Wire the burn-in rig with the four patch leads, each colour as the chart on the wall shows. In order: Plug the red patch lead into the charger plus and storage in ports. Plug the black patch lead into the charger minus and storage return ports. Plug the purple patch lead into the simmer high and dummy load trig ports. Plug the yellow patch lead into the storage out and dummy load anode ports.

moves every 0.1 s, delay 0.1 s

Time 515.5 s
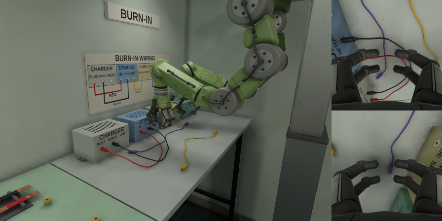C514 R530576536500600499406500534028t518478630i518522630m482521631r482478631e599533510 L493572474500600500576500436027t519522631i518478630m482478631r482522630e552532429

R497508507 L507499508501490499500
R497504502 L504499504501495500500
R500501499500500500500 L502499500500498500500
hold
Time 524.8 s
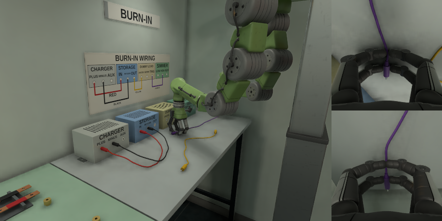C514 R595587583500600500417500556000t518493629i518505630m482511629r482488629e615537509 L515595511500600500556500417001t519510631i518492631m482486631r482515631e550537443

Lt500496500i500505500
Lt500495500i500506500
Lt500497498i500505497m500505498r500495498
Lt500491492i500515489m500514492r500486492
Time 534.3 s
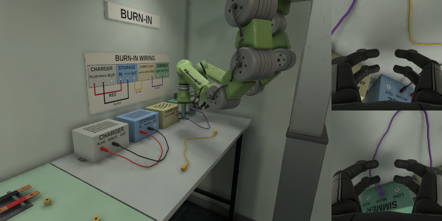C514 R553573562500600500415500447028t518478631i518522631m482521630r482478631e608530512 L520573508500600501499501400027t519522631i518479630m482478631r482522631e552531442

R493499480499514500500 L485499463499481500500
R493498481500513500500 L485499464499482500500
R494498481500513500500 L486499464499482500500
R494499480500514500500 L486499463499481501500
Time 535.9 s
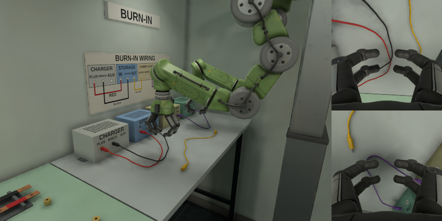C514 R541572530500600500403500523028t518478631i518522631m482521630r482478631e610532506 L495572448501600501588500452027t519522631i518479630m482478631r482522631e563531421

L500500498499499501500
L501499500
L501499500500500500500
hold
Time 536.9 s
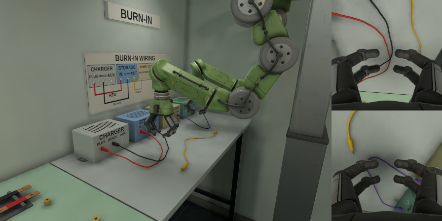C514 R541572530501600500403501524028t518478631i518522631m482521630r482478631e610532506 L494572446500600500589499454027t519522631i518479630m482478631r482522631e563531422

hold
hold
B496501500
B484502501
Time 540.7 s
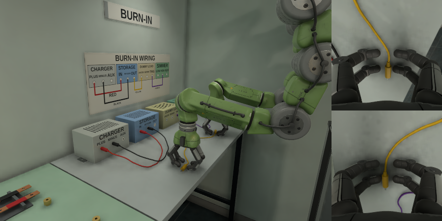C514 R563595509500600500404500527024t518480630i518520630m482519630r482480630e635541484 L517595427500600501588500453023t519520630i518480630m482480630r482520630e588540399

R501501500t500504500i500495500 L500500500t500496500i500505500m500504500
Rt500503500i500495500m500496500r500504500 Lt500497501i500505501m500504501r500496501
Ri500495500m500496500r500504500 L501500499m500504501r500496501
Rt500503500i500496500m500496500r500504500 Lt500497500i500505500m500505500r500496500
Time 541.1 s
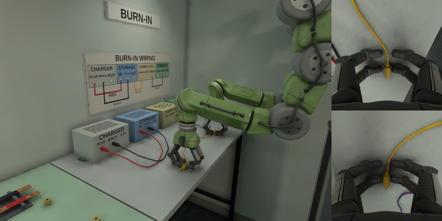C514 R563595509500600500404500527013t518485630i518514630m482515630r482485630e635541484 L517595427500600500588500453013t519515630i518486630m482484630r482516630e588540399

Rt500503500i500495500m500501500r500499500 Lt500497500i500505500m500505500r500495500
Rt500504500i500495500 Lt500496500i500505500m500501500r500500499
Rt500504500i500495500 Lt500496500i500505500r500501500
Ri500495500 Lt500496500i500505500m500499500
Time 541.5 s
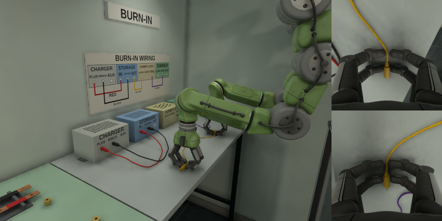C514 R563595509500600500404500527004t518489630i518509630m482514630r482485630e635541484 L517595427500600500588500453004t519512631i518491631m482487631r482514631e588540398

Rt500503501 Lt500496500i500505500
Rt500504500i500495500 Lt500496500i500506500
Ri500495500 Lt500498499i500503499
Rt500504500i500497500 Lt500496496i500508494m500508496r500492496
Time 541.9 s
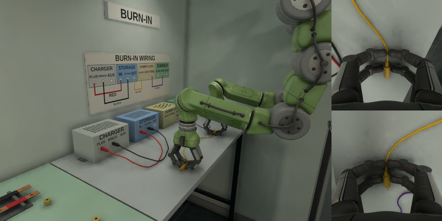C514 R563595509500600500404500527000t518491631i518507631m482514630r482485630e635541484 L517595427500600501588500453000t519509632i518493632m482486631r482515631e588540399

Rt500504496i500492495m500494497r500506497 Lt500490492i500517488m500517490r500483491
Rt500510493i500484489m500485492r500515492 Lt500484488i500524481m500524484r500477485
Rt500515488i500476481m500478486r500522486
hold
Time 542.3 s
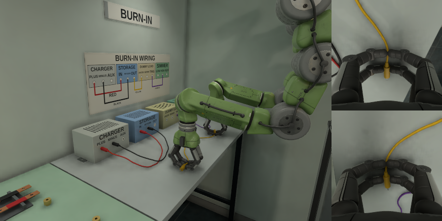C514 R563595509500600499404500527000t518492630i518506631m482512629r482487629e635541484 L517595427500600501588500453000t519508630i518494630m482489630r482512629e588540399

R502499499t500515489m500480487r500521487 L502497500
R502495498 L502491501
R501489498 L502480503
R500481497 L503467505499501500500
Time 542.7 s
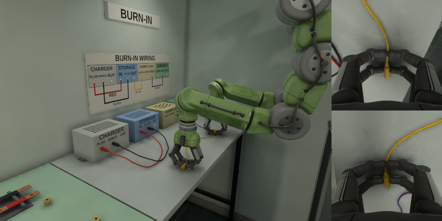C514 R563595509500600499404500527000t518493630i518506630m482511628r482488629e635541484 L517594427500600500588500453000t519508630i518494630m482489629r482512629e588540398

R499474497 L502463511499505500500
R497470498501497500500i500477483 L499466519500511500500
R494471501501494500500 L498475525500515499500
R491477505500490499500 L496485527500518499500
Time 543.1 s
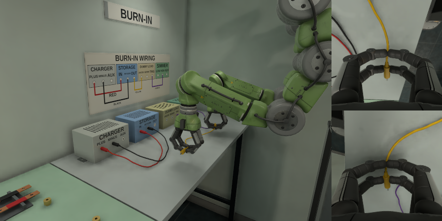C514 R562584508500600500403500525000t518493630i518506630m482511628r482488628e634539484 L518579432500600500584500446000t519508630i518494630m482489629r482512629e585537400

R489484509500487499500 L495493527500519500500
R489490511500486500500 L494498526500519500500
R490494511500486500500 L495499526500519500500
R490497511500486500500 L495499526500519500500
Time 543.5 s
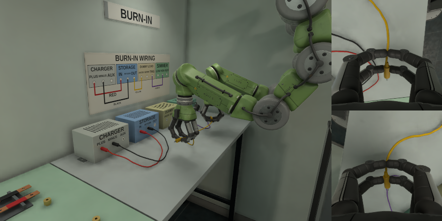C514 R558577511500600500400500508000t518493630i518506630m482511628r482488628e627536486 L515576444500600499566499425000t519508630i518494630m482489629r482512629e577534405

R490498512500486500500 L495498526501519500500
R490498512500486501500 L495498525501519500500
R489499512500486501500 L496499526501519500500
R490499512501486500500 L496499526501519501500
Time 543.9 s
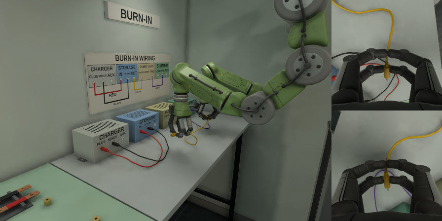C514 R553576517500600500401500486000t518493630i518506630m482511628r482488628e622534489 L513575456500600499541499409000t519508630i518494630m482489629r482512629e571533411

R490499512501486500500 L495499526500519501500
R490499512500486500500 L495499525500519500500
R489499511500487500500 L495498525501519500500
R489498511500487501500 L495498526501519500500
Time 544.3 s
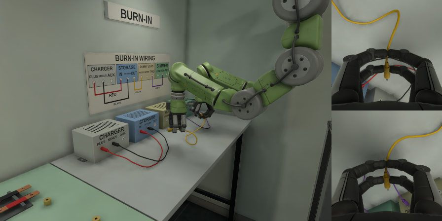C514 R548576522501600500406501465000t518493630i518506630m482511628r482488628e616532492 L510575467500600499513499401000t519508630i518494630m482489629r482512629e566531417

R490499512500486501500 L495499526500519500500
R490499512500486500500 L495499526500519501500
R490498512500486500500 L495498525501519501500
R490498511501486501500 L495498525501519500500
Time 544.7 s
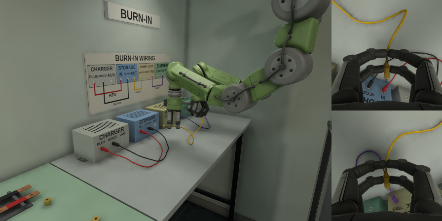C514 R543576528500600500416500446000t518493630i518506630m482511628r482488628e611530495 L508575479500600499484499401000t519508630i518494630m482489629r482512629e560528425

R490499511501486501500 L495499526501519500500
R490499511500486500500 L494501526501519500500
R489498512500486500500 L491507525501517500500
R489498512500487500500 L487517524501513500500
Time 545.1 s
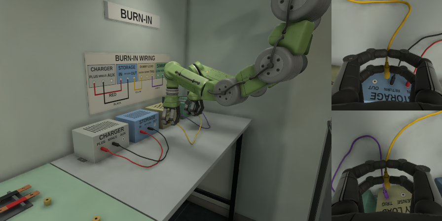C514 R538575533500600500429500430000t518493630i518506630m482511628r482488628e606527499 L505575491500600499456499410000t519508630i518494630m482489629r482512629e555524433

R491499510500489501500 L487522519500508501500
R494499506500491501500 L490518511
R497499503501494500500 L495511504501501501500
L499504499
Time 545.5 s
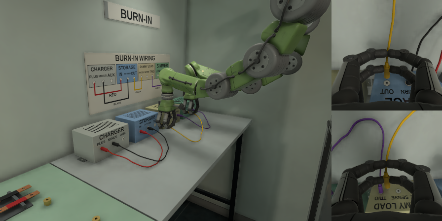C514 R534575538500600500442500418000t518493630i518506630m482511628r482488628e602525502 L499583499500600499444499417000t519508630i518494630m482489629r482512629e550520441

hold
hold
L500500499
hold
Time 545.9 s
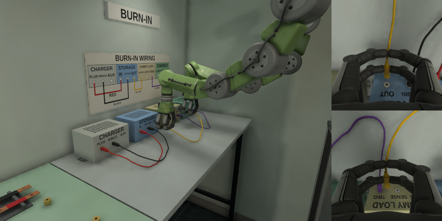C514 R533575538500600501444501417000t518493630i518506630m482511628r482488628e601525502 L499585499499600500444499417000t519508630i518494630m482489629r482512629e550520441

hold
L501499499
hold
R502498498 L502498498
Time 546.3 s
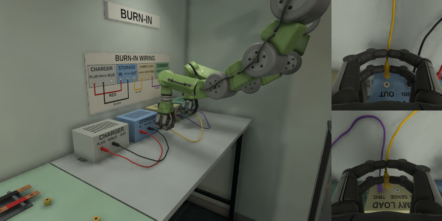C514 R533575538500600501444501417000t518493630i518506630m482511628r482488628e601525502 L499585500499600500444499417000t519508630i518494630m482489629r482512629e550520441

hold
hold
L500499499
hold
